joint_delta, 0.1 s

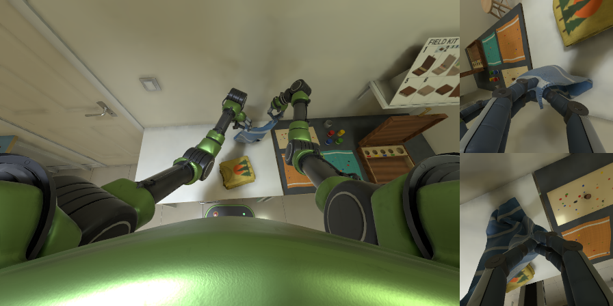R joints 11 35 59 38 -92 93, 676 -276 1049, 0 -4 -100, -21 -98 4, 0, tips 0 -8 145, 12 5 147, -12 3 146. L joints -26 32 66 -5 -98 -77, 588 -104 1065, -11 -56 -82, 20 80 -57, 0, tips 0 10 146, 12 -5 148, -12 -6 148. Torso joints 838. Base. Head 0 66. Camera 96 -2 1820, 40 0 -91, 0 -100 0

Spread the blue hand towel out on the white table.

R500472572505507559500t500526484i500478488m500480489 L509475562484517444501t500470482i500525486m500524487 B500500500
